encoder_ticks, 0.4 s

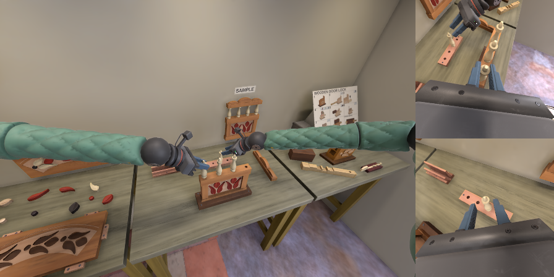R joints 91 58 -114 113 -115 20 19, 783 -197 123, 49 58 -66, 77 -64 1, 38. L joints 95 44 -105 136 -129 35 41, 569 -53 252, 27 -73 -63, -94 -34 -1, 19. Torso joints 711. Camera 149 -13 686, 80 -10 -59, -13 -99 0
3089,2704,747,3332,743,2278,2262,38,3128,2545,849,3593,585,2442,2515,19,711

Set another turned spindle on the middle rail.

3089,2703,747,3331,745,2277,2261,38,3118,2542,841,3588,572,2439,2518,0,711
